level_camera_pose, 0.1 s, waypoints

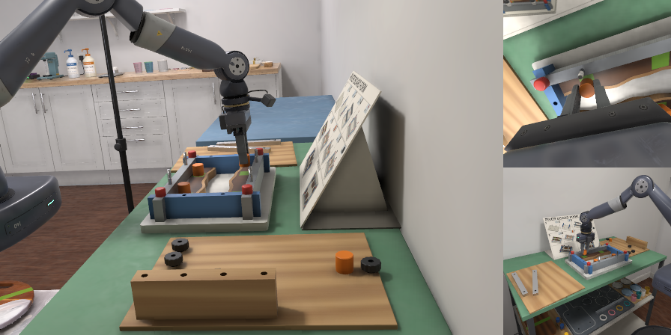R -38 295 1097, 7 100 -1, -10 0 -100, 26. Base. Camera 379, -2 28 96, 100 7 0
R490574524507600499490500400026 B500500500

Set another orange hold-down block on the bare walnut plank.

R490576524507600499491500400000 B500499500
